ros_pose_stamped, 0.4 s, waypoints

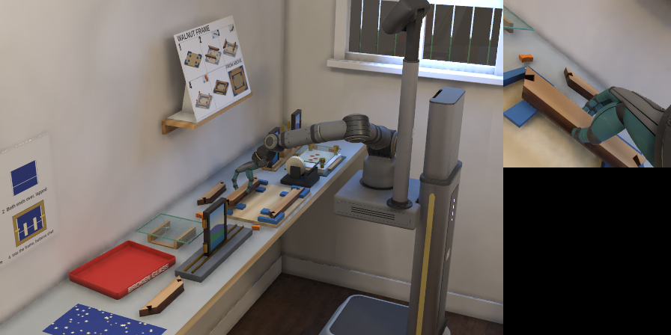R 492 283 46, 1 20 -98, 100 1 1, 29, tips 13 18 105, 17 60 105, 3 60 106. Base. Camera -640 2476 1102, 42 -83 -37, -89 -45 0
pose: {position: {x: 0.4915, y: 0.2827, z: 0.0460}, orientation: {x: -0.699, y: -0.708, z: -0.073, w: 0.068}}
gripper: {position: 0.0294}
thumb: {thumb_x: 0.0127, thumb_y: 0.0180, thumb_z: 0.1046}
index: {index_x: 0.0175, index_y: 0.0597, index_z: 0.1055}
middle: {middle_x: 0.0033, middle_y: 0.0602, middle_z: 0.1056}
base: {forward: 0.0000, left: 0.0000, turn_left: 0.000}

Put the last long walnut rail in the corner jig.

pose: {position: {x: 0.4958, y: 0.2828, z: 0.0414}, orientation: {x: -0.699, y: -0.708, z: -0.073, w: 0.068}}
gripper: {position: 0.0148}
thumb: {thumb_x: 0.0127, thumb_y: 0.0280, thumb_z: 0.1026}
index: {index_x: 0.0174, index_y: 0.0538, index_z: 0.1044}
middle: {middle_x: 0.0034, middle_y: 0.0555, middle_z: 0.1045}
base: {forward: 0.0001, left: -0.0002, turn_left: 0.000}
